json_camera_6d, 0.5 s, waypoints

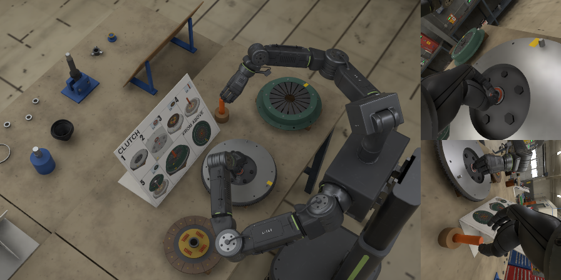R 75 -174 1979, -44 32 84, -35 80 -49, 40, tips 13 13 104, 18 66 105, 3 65 105, -10 66 102, -23 68 91. L 107 113 1931, 2 53 85, -65 65 -39, 0, tips 14 -33 102, 14 -47 104, 5 -37 63, -9 -34 56, -18 -33 50. Base. Camera 1752, -2 -53 -85
{"right": {"position": [0.075, -0.174, 1.979], "rotation": [0.829, 0.506, 0.240, -0.346, 0.800, -0.491], "gripper": 0.040, "thumb": [0.013, 0.013, 0.104], "index": [0.018, 0.066, 0.105], "middle": [0.003, 0.065, 0.105], "ring": [-0.010, 0.066, 0.102], "little": [-0.023, 0.068, 0.091]}, "left": {"position": [0.107, 0.113, 1.931], "rotation": [0.762, 0.544, -0.352, -0.648, 0.652, -0.394], "gripper": 0.000, "thumb": [0.014, -0.033, 0.102], "index": [0.014, -0.047, 0.104], "middle": [0.005, -0.037, 0.063], "ring": [-0.009, -0.034, 0.056], "little": [-0.018, -0.033, 0.050]}, "base": [0.000, 0.000, 0.000]}

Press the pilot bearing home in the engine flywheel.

{"right": {"position": [0.074, -0.174, 1.981], "rotation": [0.826, 0.508, 0.242, -0.346, 0.798, -0.493], "gripper": 0.040, "thumb": [0.013, 0.013, 0.104], "index": [0.018, 0.066, 0.105], "middle": [0.003, 0.066, 0.105], "ring": [-0.010, 0.066, 0.102], "little": [-0.023, 0.068, 0.092]}, "left": {"position": [0.107, 0.101, 1.911], "rotation": [0.761, 0.542, -0.357, -0.649, 0.652, -0.392], "gripper": 0.021, "thumb": [0.011, -0.018, 0.106], "index": [0.012, -0.057, 0.106], "middle": [0.005, -0.037, 0.062], "ring": [-0.009, -0.034, 0.056], "little": [-0.017, -0.033, 0.049]}, "base": [0.000, 0.000, 0.000]}
